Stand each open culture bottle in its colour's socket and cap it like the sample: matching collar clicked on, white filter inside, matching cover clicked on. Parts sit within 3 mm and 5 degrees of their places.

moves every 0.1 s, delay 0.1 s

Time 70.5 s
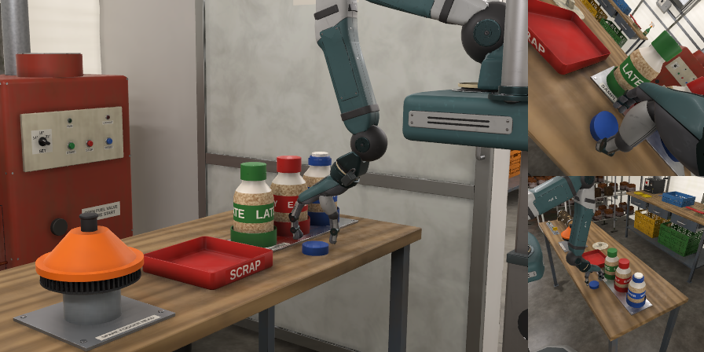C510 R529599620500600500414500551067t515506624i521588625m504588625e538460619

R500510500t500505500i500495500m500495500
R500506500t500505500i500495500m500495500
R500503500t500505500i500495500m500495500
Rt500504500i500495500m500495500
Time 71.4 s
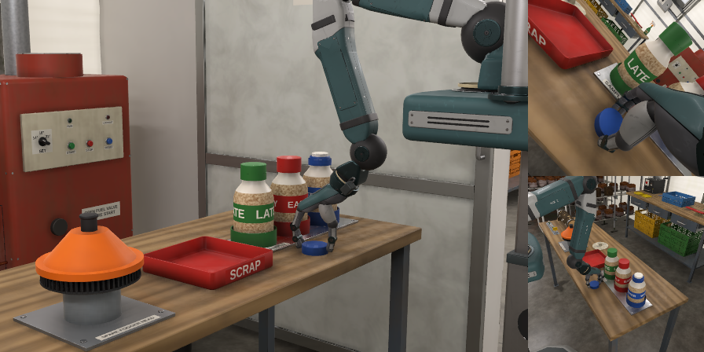C510 R529603620500600500414500551053t515512624i521580625m504580625e536465620

R500498500t501517498i499489499m500493499
R500489501i499488499
R501477503500501500500
R502466510500503500500
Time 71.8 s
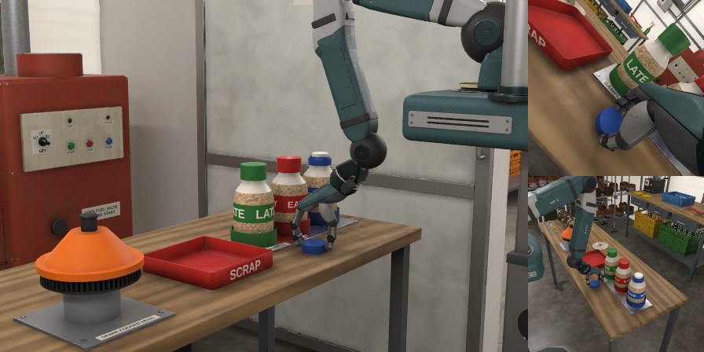C510 R529600620500600500414500551051t515513624i521580625m504579625e538459619

R503458518500505500500
R503455523500507500500
R504454526500508500500
R504455528500508500500
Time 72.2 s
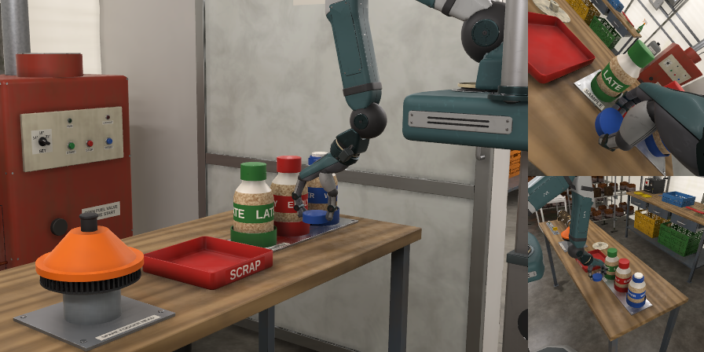C510 R529585627500600500418500557051t515513624i521580625m504579625e548444618

R505455530500508500500
R506456532500508500500
R506458534500508500500
R506461537500508500500
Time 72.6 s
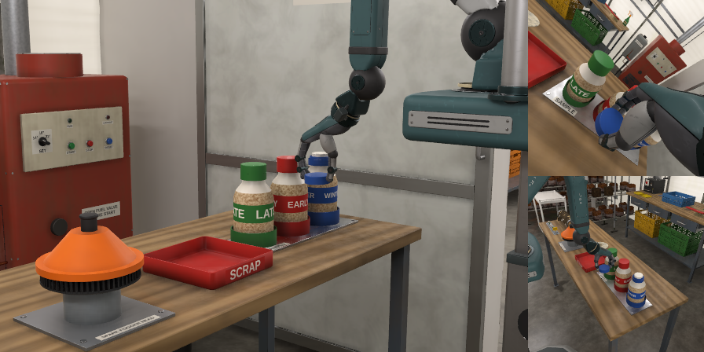C510 R531566639500600500425500566051t515513624i521580625m504579625e566426614

R507465540500509499500
R505470544500509500500
R503477548500509500500
R503488551500508500500
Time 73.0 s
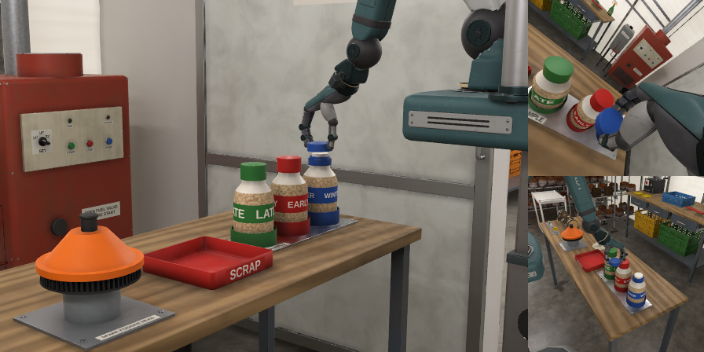C510 R534550655500600500435500576051t515513624i521580625m504579625e579417609

R504499553501508500500
R506511550501508500500
R507518544500507500500
R506519531500505500500
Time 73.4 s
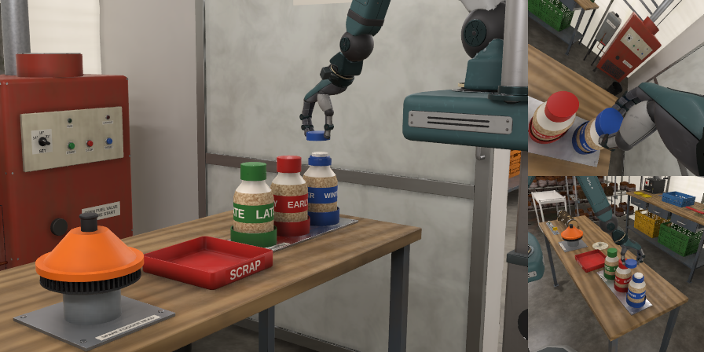C510 R535549676500600500444500583051t515513624i521580625m504579625e580421617

R504515518
R503509508501501500500
hold
hold
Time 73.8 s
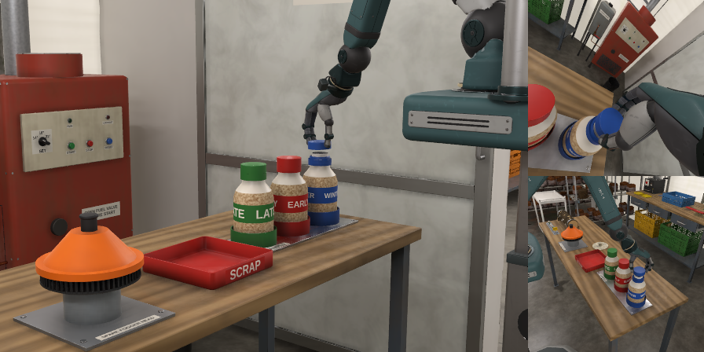C510 R537555685500600499448501586051t515513624i521580625m504579625e578426625

hold
R500503499t502529494i499481497m501490498
R501506498t504545485i499470492m501484496
R501509498t505550481i499467490m501482495
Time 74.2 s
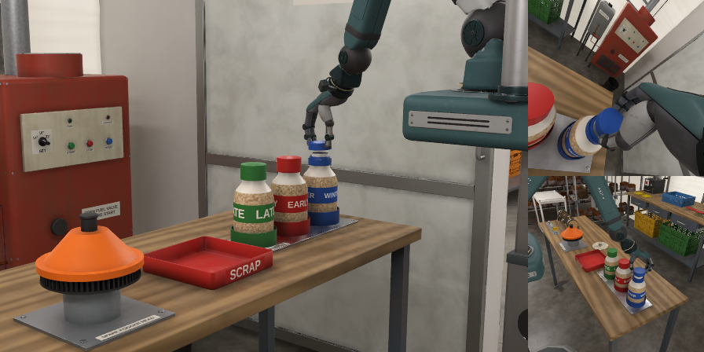C510 R537556685500600500448500586051t515514624i521579625m504579625e578427625

R500510499t505551480i499465489m501481494
R499510500m501480494
R500510500
R500510500
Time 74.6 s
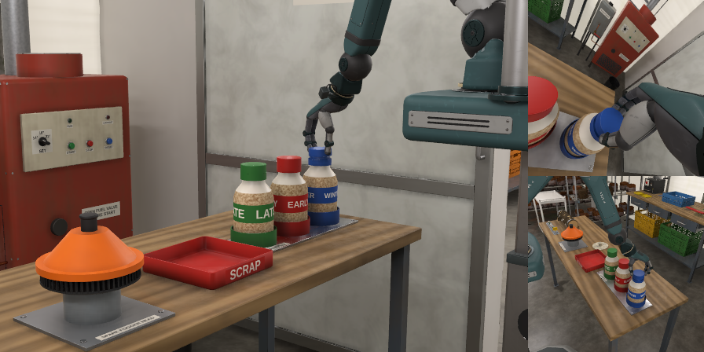C510 R537561685500600500448500586049t515515624i521579625m503579625e576430628

R500511500
R500514500
R500516500
R501515500
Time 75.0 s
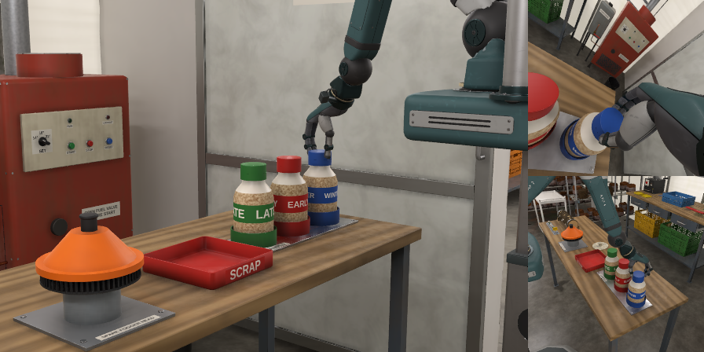C510 R537562685499600501448499586049t515514624i521578625m503578625e575431629

R501513499
R501508499
R501502499
R501496499
